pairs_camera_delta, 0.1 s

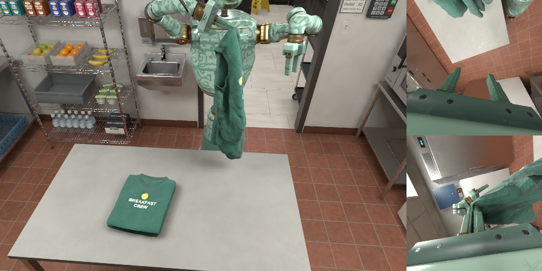R 109 -432 1139, 91 40 8, -35 65 67, 2. L 383 -282 1246, 1 89 45, 65 -35 67, 60. Base. Camera 1297, 0 -75 -66

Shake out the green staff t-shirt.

R: position x=+0 y=+0 z=+0 rotation rx=+0.0 ry=+0.1 rz=+0.0 grip=-2 | L: position x=+0 y=+0 z=+0 | base forward=+0 left=+0 turn_left=+0.0
